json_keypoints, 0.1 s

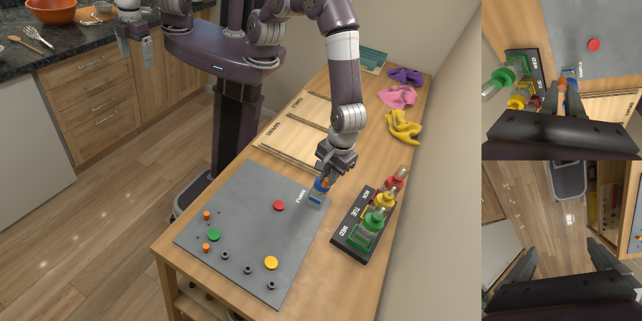R 326 -127 1196, 0 0 -100, 0 100 0, 94. L 306 568 1061, -14 6 -99, -35 -94 -1, 18. Base. Camera 940 590 1641, -65 -31 -69, -52 85 10
{"right": {"points": [326.5, -127.3, 1315.7, 326.1, -184.5, 1195.8, 326.1, -70.5, 1195.7]}, "left": {"points": [323.1, 559.8, 1179.9, 299.8, 549.9, 1061.1, 313.1, 585.3, 1061.5]}, "base": [0.0, 0.0, 0.000]}

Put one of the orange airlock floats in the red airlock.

{"right": {"points": [326.4, -127.0, 1315.9, 326.1, -184.1, 1196.0, 326.1, -70.1, 1195.8]}, "left": {"points": [295.5, 586.0, 1226.6, 271.1, 578.8, 1108.1, 285.7, 610.1, 1108.2]}, "base": [0.0, -0.2, 0.000]}
